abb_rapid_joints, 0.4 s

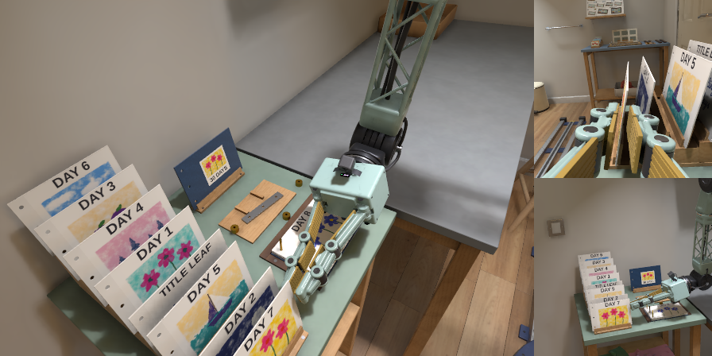R joints 4 65 110 92 78 18, 769 276 98, 12 97 -20, 96 -17 -21, 13. Torso joints 163. Base. Camera 664 544 574, 36 -66 -66, -90 -42 -7
MoveAbsJ [4.3,64.6,109.6,91.8,78.2,18.4], vmax, fine, tool0;
g_MoveTo 13.0;
Set_torso [163.0];
Set_base [0.0,0.0,0.0];

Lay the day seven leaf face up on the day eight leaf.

MoveAbsJ [3.0,64.6,109.5,93.5,78.0,18.4], vmax, fine, tool0;
Set_base [-0.1,0.0,0.0];
